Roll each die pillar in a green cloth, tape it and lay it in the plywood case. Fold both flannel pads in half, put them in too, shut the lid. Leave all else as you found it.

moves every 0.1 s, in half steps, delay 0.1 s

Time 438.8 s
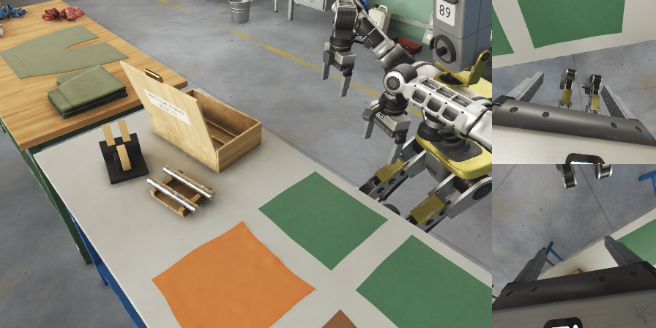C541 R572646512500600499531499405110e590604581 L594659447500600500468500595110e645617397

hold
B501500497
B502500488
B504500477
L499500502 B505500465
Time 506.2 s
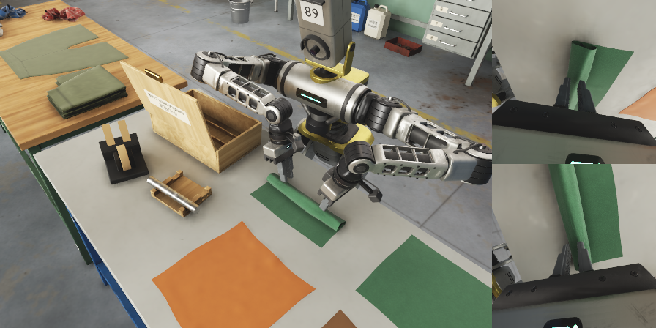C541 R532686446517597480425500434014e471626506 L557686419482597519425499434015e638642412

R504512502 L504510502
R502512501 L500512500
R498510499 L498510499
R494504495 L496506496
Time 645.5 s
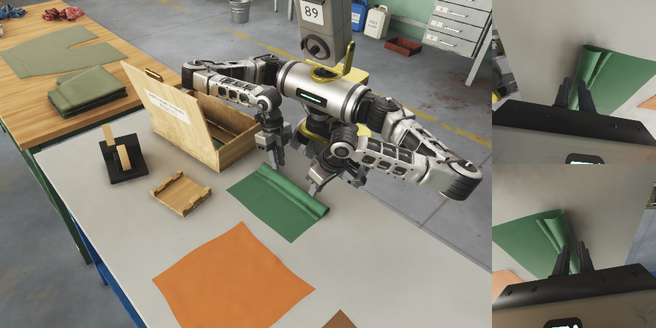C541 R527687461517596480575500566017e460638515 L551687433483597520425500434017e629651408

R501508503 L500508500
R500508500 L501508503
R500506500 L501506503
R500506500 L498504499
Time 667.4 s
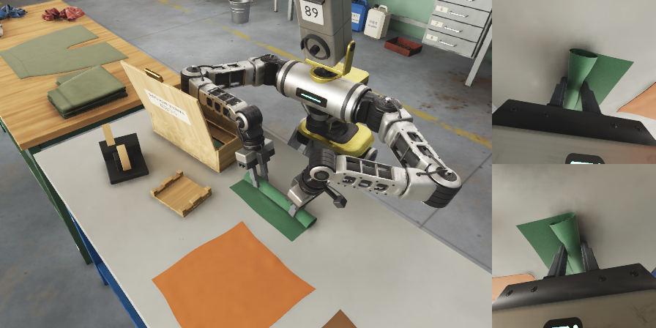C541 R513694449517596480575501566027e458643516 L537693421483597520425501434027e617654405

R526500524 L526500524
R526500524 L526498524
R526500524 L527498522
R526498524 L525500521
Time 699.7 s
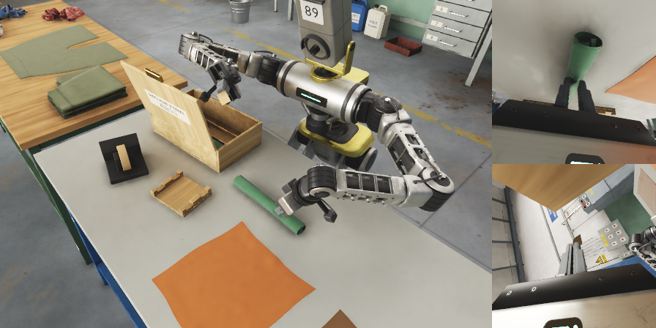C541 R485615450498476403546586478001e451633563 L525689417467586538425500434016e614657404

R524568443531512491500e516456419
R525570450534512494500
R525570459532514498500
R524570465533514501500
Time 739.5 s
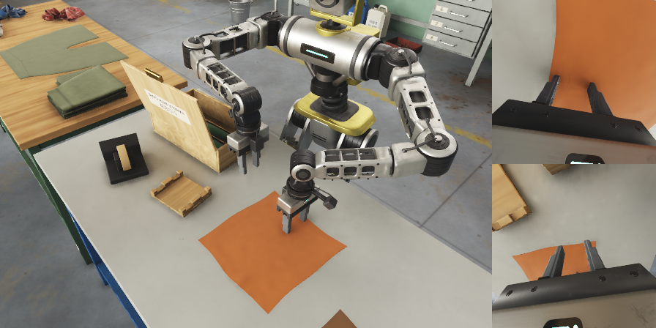C541 R503672442504600497575500566038e465614505 L535696409500600500425500434054e606628405

R502514470 L503488499
R501518462 L502480496500500500497
R500520460 L499476484504500502500
R500520460497500501500 L501476467504500504497
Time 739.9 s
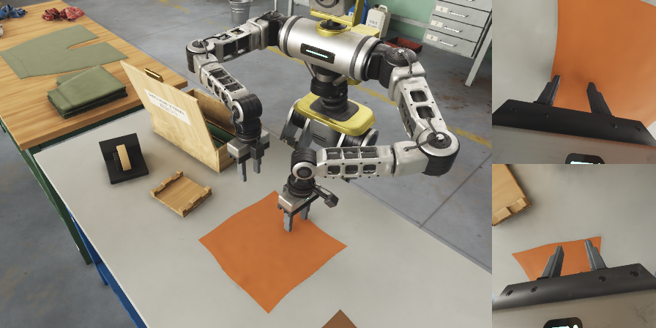C541 R503675436504600497575499566041e469616501 L535693409500600500425500434051e606627405

R499518462 L502478445506500505500
R497518465 L503480430508500506497
R496520467 L502484428508500506500
R498522468 L502490434506500505500
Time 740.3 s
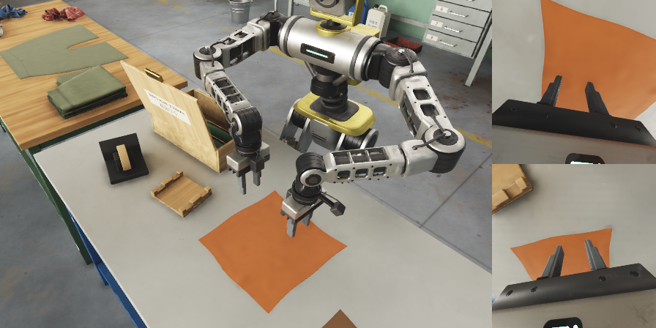C541 R503679427503600496575500566041e474618496 L535688398496600505425501434045e609625405

R498520468 L501496445504500504500
R497520470 L499500453504500504500
R496520471 L499504457503500504500
R494520472 L497506461503500504497
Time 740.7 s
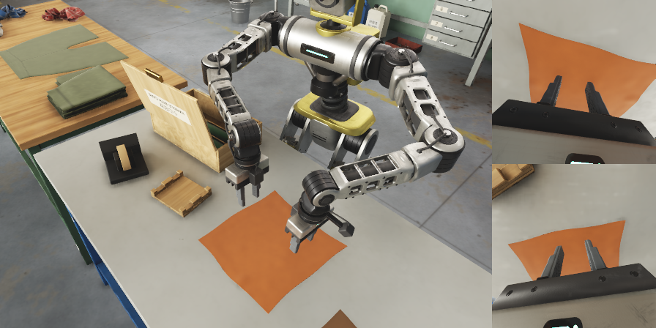C541 R503684420504600496575500566041e481621491 L536687386493599510425501434045e607625405

R494520472 L495508464503500504500
R495520475 L495510469503500504500
R496518480 L495512478503500504500
R497512487 L496510485
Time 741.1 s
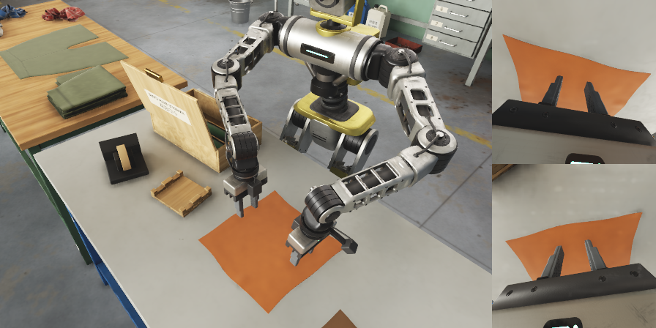C541 R501688415504600496575500566041e488624487 L535689378490599512425501434042e604626405

R498506495 L497506492
hold
L502500501500500500500
L502500501
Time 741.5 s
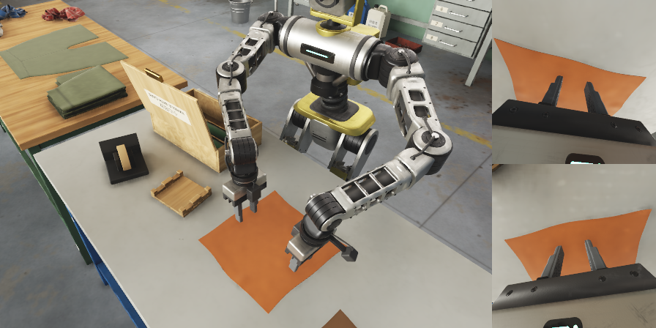C541 R501690413504600496575500566041e490625486 L534690376489599513425500434042e602627405

hold
R500504500 L500504500
R499508497 L498508499
R499512497 L498510499
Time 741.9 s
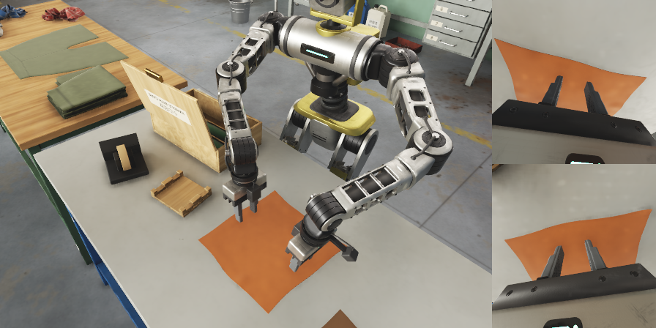C541 R501690413504600496575500566041e490625486 L534690376489599513425500434042e602627405

R500514500 L498512499
R500516500 L498514499
R500516500 L498514499
R500514500 L498512499
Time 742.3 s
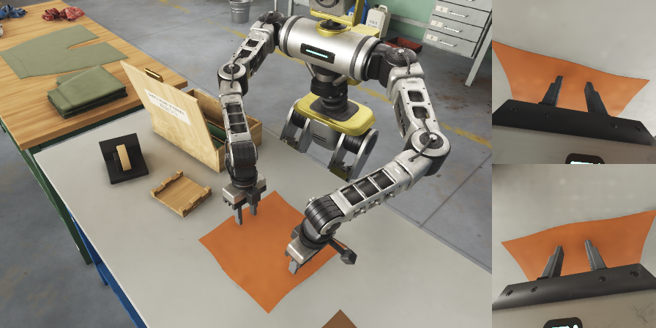C541 R501693413503600496575500566041e492626486 L534693376489599513425500434042e601628405

R500510500502498501500 L500508500
L500504500
R500502500500500500500
hold
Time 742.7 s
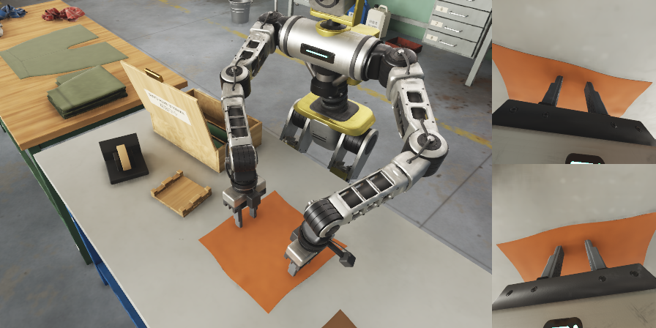C541 R501695413503600497575500566041e493628485 L534695375489599513425500434042e601629406

hold
hold
R500502500 L500502500
L500504500
R500504500 L500504500
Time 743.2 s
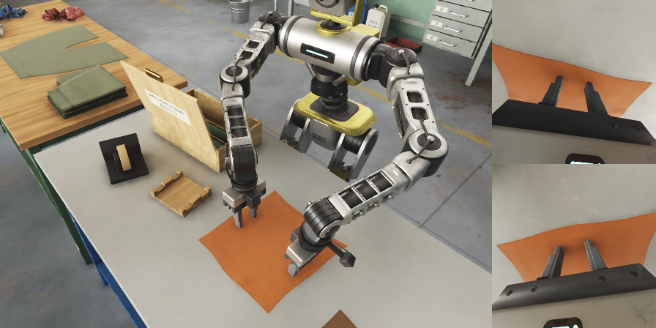C541 R501695413503600496575500566041e493628486 L534695375489599513425500434042e600629406

L500502500
R500504500 L500504500502500501497
hold
hold
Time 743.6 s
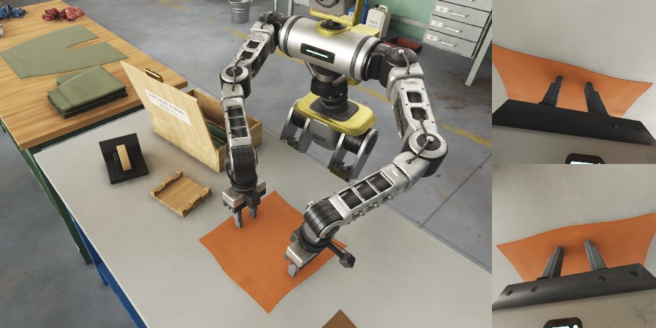C541 R501696413503600496575500566041e493628486 L534695375489598513425500434039e600629406

L500504500500500500500
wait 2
R501504498500500500495 L500504500500500500495
R501506498
R500506500 L500506500
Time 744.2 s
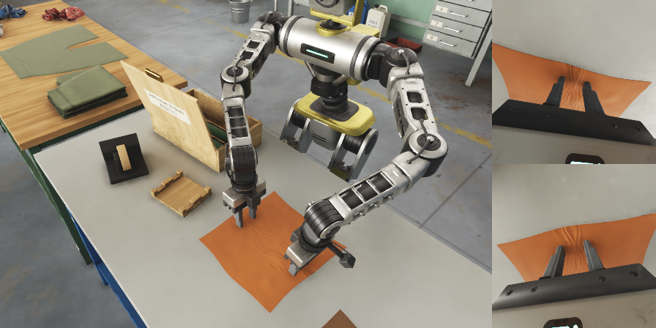C541 R501696413503600496575500566036e494628485 L534695375488598513425500434035e600629406

hold
R500504500500500500495 L500506500500500500496
hold
R500506500
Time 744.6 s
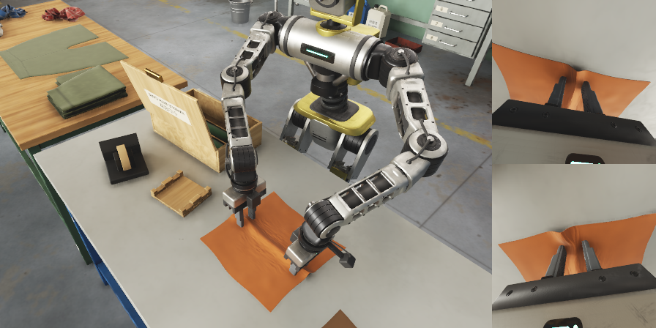C541 R501696413503600496575500566031e494628485 L534695375488598513425500434031e601629406

hold
R500506500500500500496 L500506500500500500495
hold
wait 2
R498506499500500500495 L500506500501500498496
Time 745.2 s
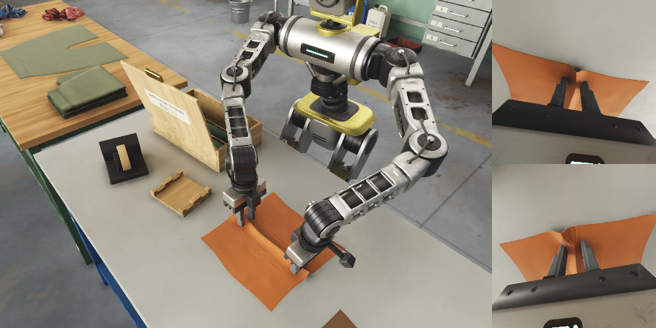C541 R501696413503600496575500566027e494628485 L534695375488598513425500434026e601629406

hold
hold
R500504500
R500506500500500500495 L500506500500500500495
hold
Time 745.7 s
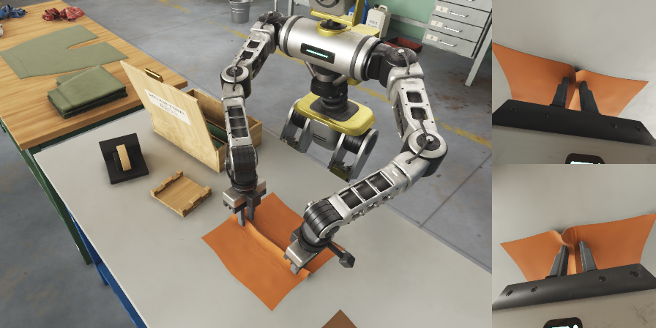C541 R501696413503600496575500566023e494628485 L534695375489598513425500434022e600629406

L502506501
hold
R498504499500500500496 L502506501502500501496
R498506499
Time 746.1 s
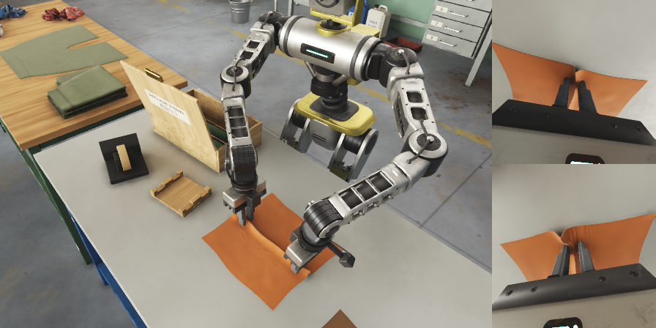C541 R501696413503600496575500566018e494628485 L534695375488599513425500434017e600629406

L500508500
hold
R498506499500500500496 L500506500501500498496
hold
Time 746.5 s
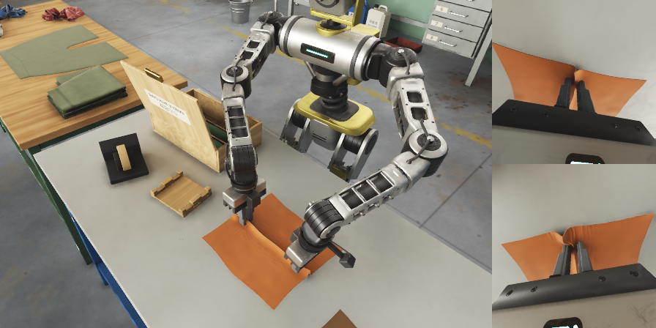C541 R501696413503600496575500566010e494628485 L534695376488598513425500434008e601629406

R500506500500500500497
L502506501500500500500
L502508501500500500497
hold
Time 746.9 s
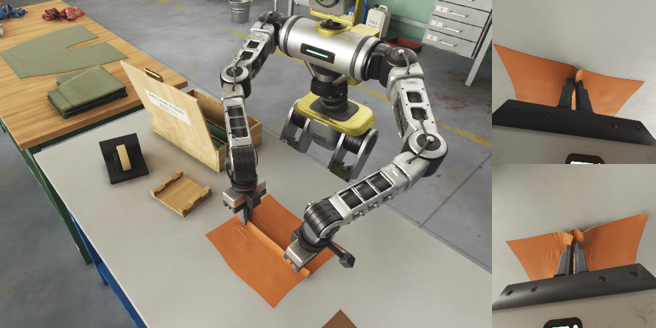C541 R501696413503600496575500566005e494628485 L534695376488598513425500434002e600629406

L501506498500500500505
hold
R498506499500500500495 L500506500500500500495
hold
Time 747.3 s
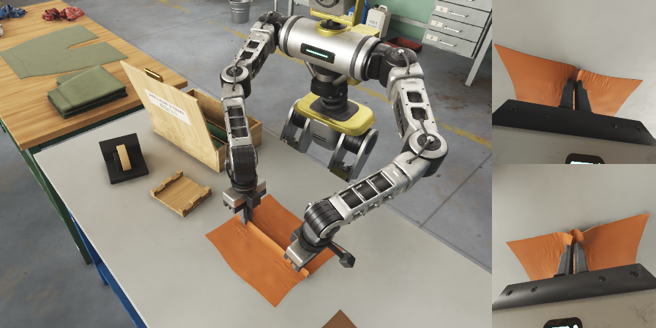C541 R501696413503600496575500566005e493628486 L534695376488598513425500434004e601629406

R500506500
hold
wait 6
R500500500 L503500499501500498500
R499490502 L503490499
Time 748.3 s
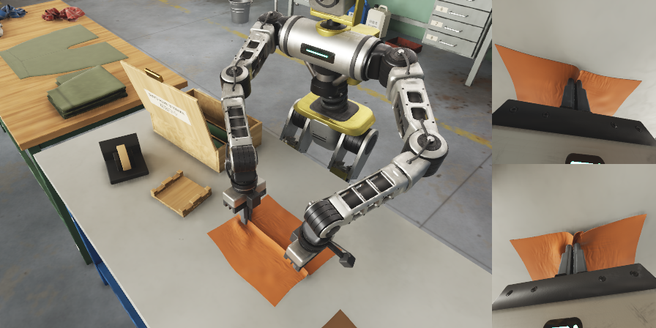C541 R501696413503600496575500566002e493628486 L534695376488598513425500434002e601629406

R501474503 L503474499
R500460504 L504460502
R502450505 L504450502
R502444505499500502500 L504444502497500501500
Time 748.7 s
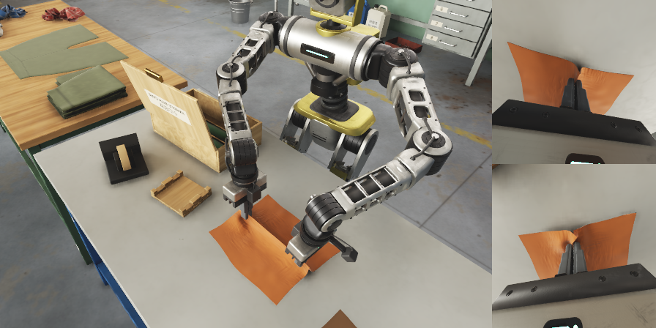C541 R501691413503600496575500566002e491626486 L534691376489598513425500434002e602627405

R503438508 L504438504
R503434508498500504500 L505434507496500503500
R503436508 L505436507498500504500
R504440511498500504500e483464507 L505440509498500504500
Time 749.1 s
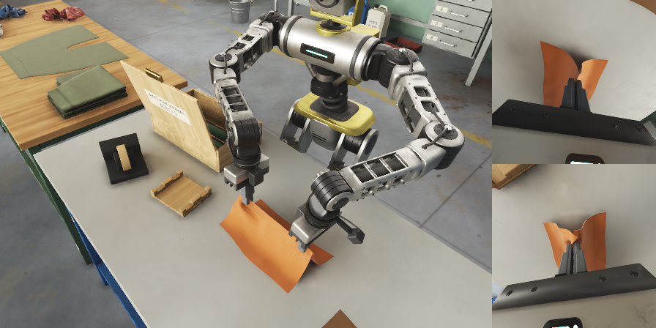C541 R502676415501600494575503566002e486619488 L535676377487598511425497434002e606622404

R505444512497500505500e480462508 L506442510496500503500
R505446513497500505500e483466512 L505446512496500504500e513486497
R505448516496500504500e483470512 L507448512496500504500e521484502
R505452516496500504500 L508452515496500504500e524478501
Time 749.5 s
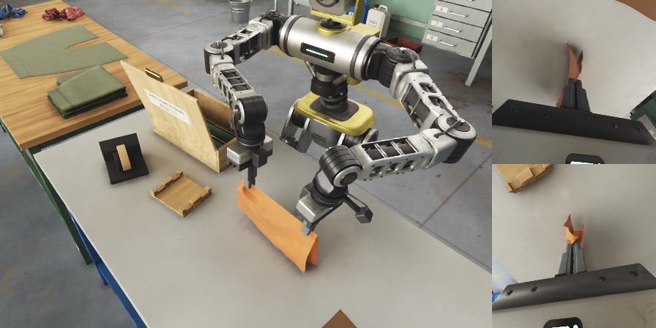C541 R503663417498600492575507566002e482612490 L536663380484598509425494434002e610618404

R504462515 L507462512496500503500e515484501
R504472511499500502500 L505474509
R502488505 L503488504499500502500
hold
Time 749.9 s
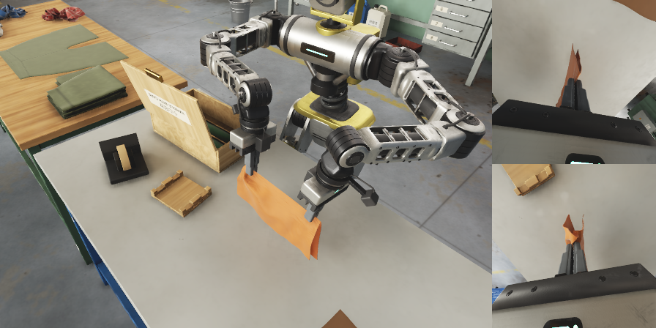C541 R504656420496599489575510566002e479606492 L537656382482598507425491434002e613614404

hold
hold
hold
hold
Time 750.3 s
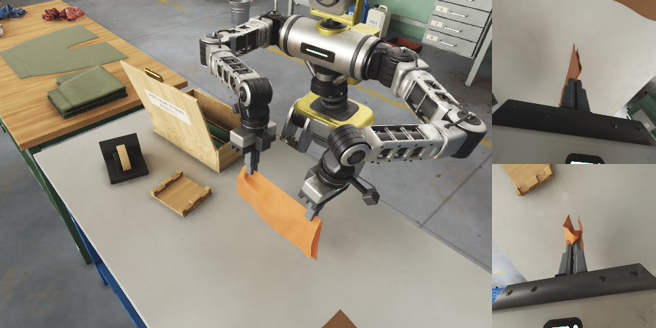C541 R504656420496599489575510566002e479606492 L537656382481598507425490434002e614614404

hold
hold
hold
hold
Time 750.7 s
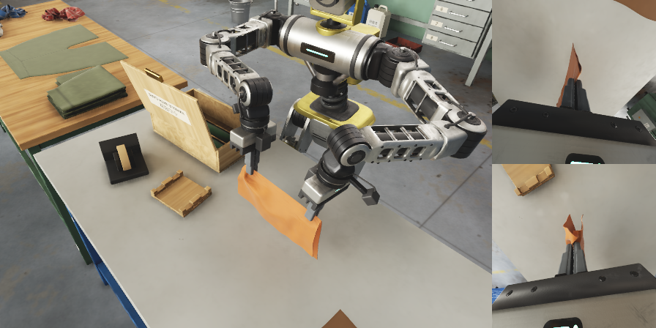C541 R504656420496599489575510566002e479606492 L537656382481598507425490434002e614614404

hold
hold
hold
hold
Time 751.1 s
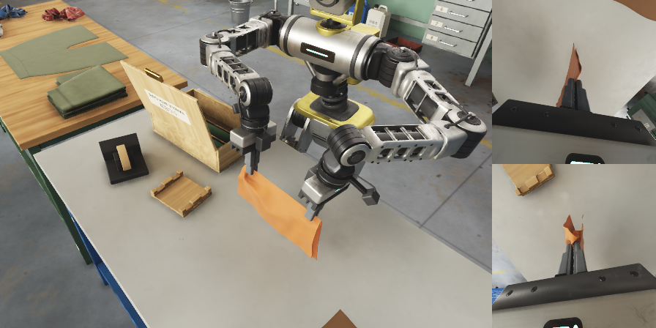C541 R504656420496599489575510566002e479606492 L537656382481598507425490434002e614614404

hold
hold
hold
hold
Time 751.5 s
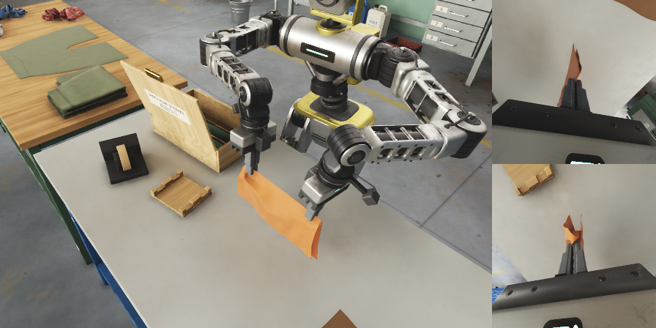C541 R504656420496599489575510566002e479606492 L537656382481598507425490434002e614614404

hold
hold
hold
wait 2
R491500518499500502500 L492502516
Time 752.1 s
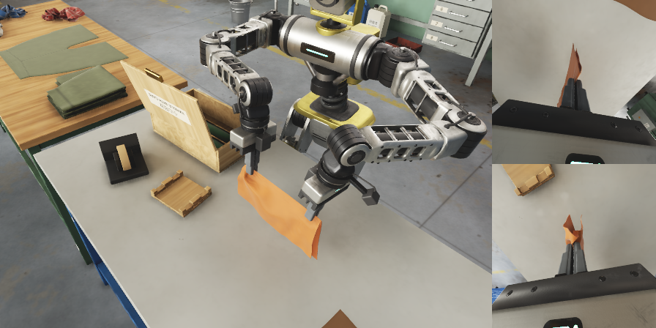C541 R504656420496599489575510566002e479606492 L537656382481598507425490434002e614614404

R484500537 L485502535497500501500
R476502557498502504500 L477502556
R474504570498502504500 L473504569496500503500
R474506574498500504500 L474506574496500503500
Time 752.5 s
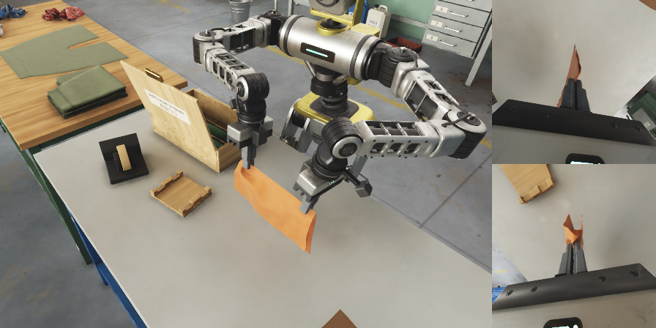C541 R501656427495599488575512565002e472606498 L534656389481598506425489435002e614615404

R477508573498500504500 L479508574496500503500
R482516573 L482516573498500504500
R487524572499500502500 L485524571498500504500
R491532567498500504500e468506551 L491532567498500504500
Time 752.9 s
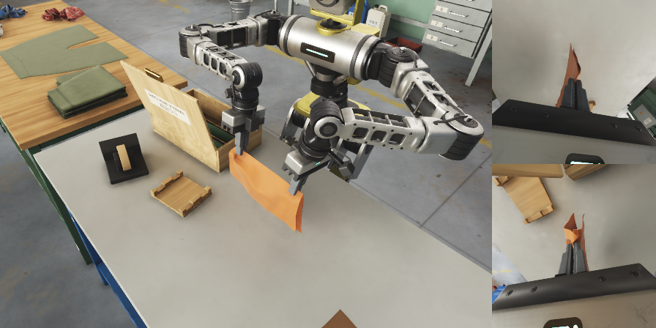C541 R497658443492599486574515565002e461608510 L530658405478598503425486435002e613616404

R498534562 L499534564e500508500
R508532555 L509534558
R517530551503500499500 L515532550
R524530546 L524534546501500498500
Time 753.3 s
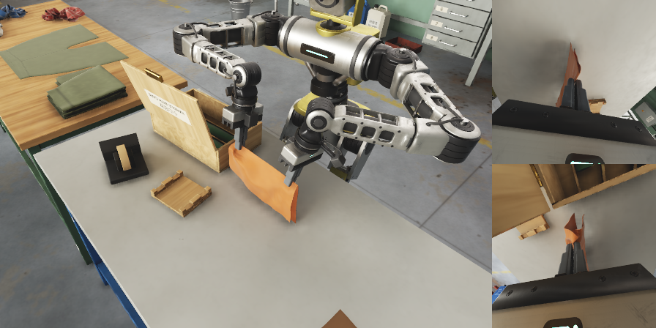C541 R496665456491598485574517565002e456610520 L529664419477597502426484435002e613618404

R528530543504500497500 L529532546504500497500
R531532542504500496500 L531532542504500496500
R531532537504500496500 L532532538504500496500
R532530534504500496500 L534530535504500496500
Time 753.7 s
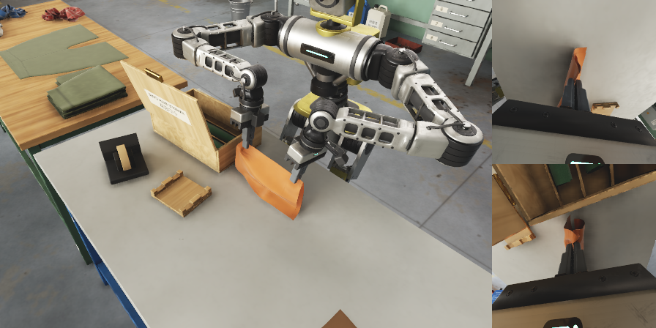C541 R502671466493599487575514565002e454614523 L535671428478598504426486435002e616621405

R535530533505500494500 L535530533505500494500
R535530533505500494500 L535532533505500494500
R533530532505500494500 L534532530505500494500
R534530530504500496500 L532530529503500495500
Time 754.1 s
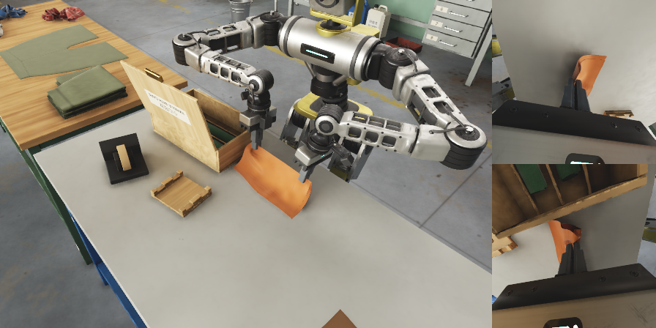C541 R509678473497599490575509565002e455619522 L542678436482598508425492434002e620624406

R532530529504500496500 L532528529503500495500
R531528528504500496500e506514492 L531528527504500496500
R531528527504500496500 L530528526504500496500
R528528525504500497500 L530528526504500496500
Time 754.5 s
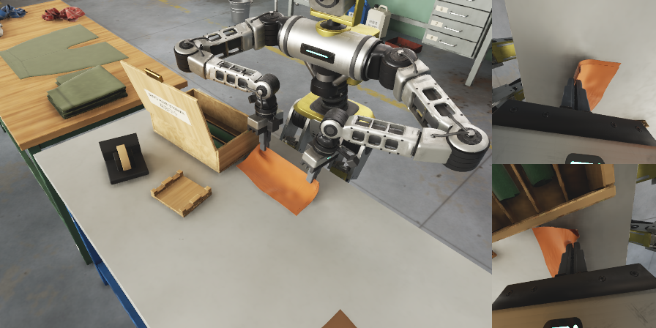C541 R517684479500600494575504566002e456623521 L549684442486598510425496434002e623626407

R526526524504500497500 L529526523
R523522520502500496500 L523524520502500496500
R520520519 L520522519
R518518518 L519518516
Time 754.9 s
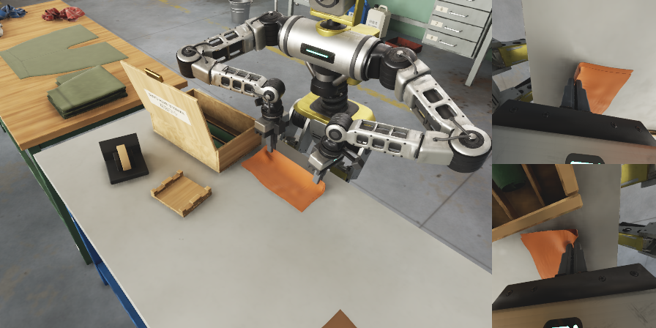C541 R522689484502600496575501566002e457627519 L555689447488598512425499434002e626629408

R517516515 L518516513
R513512511 L513512511
R507508508 L507508508
R503504504
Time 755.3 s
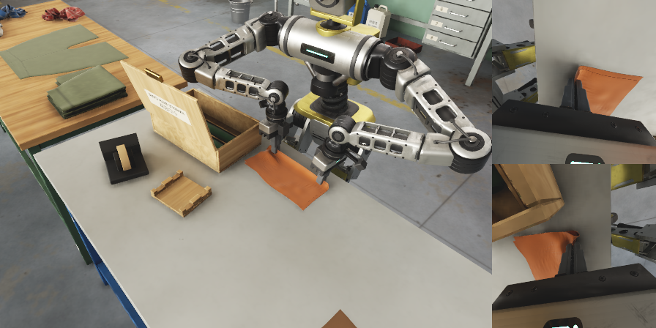C541 R526693487503600496575501566002e459631518 L559693450489599513425500434002e628630409

hold
hold
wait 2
R500500500501500498510 L502500501500500500510
R502500501
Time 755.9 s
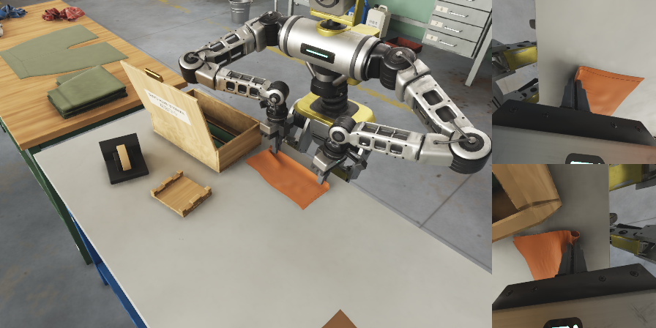C541 R526694488503600496575501566002e459631518 L559694451489599513425500434002e628630409

R504500502 L504500502
R504498502502498501510 L504500502502500501509
R504498502 L504498502
R504496502500500500512 L503496504500500500512
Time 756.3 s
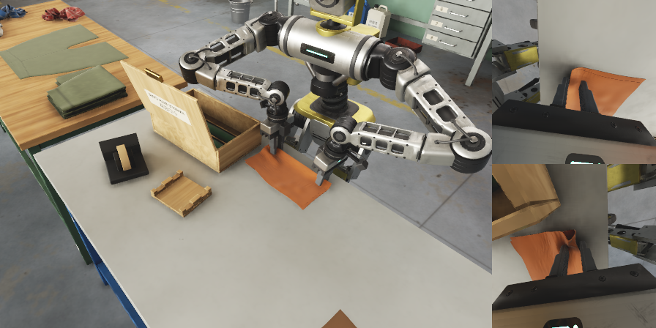C541 R527694488503600497575500566022e459631518 L560694451489598513425500434021e629630410

R503494504 L501492503
R501488503501500498503 L502488501500500500504
R498482499 L499482497e500484496
R496474494500500500503 L496476494500500500503
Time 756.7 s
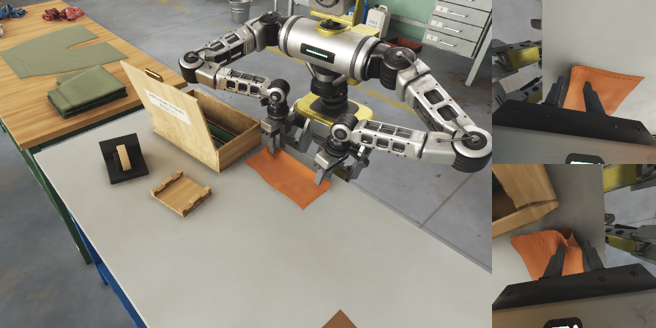C541 R527692489504600497575499566037e459630518 L560692451489598513425500434037e629630410

R492466489 L494466490
R491460487 L491460487
R491462487 L488462488
R493470488 L492470489
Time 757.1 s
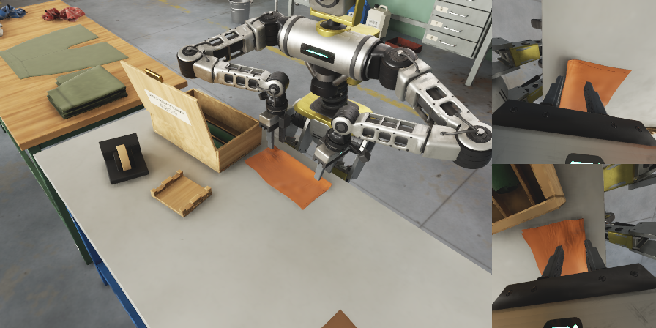C541 R526684486504600497575499566040e458626517 L559684449488598513425500434040e629626409

R495484493 L496482494
R499496497500500500503 L499494497500500500503
R500500500
hold
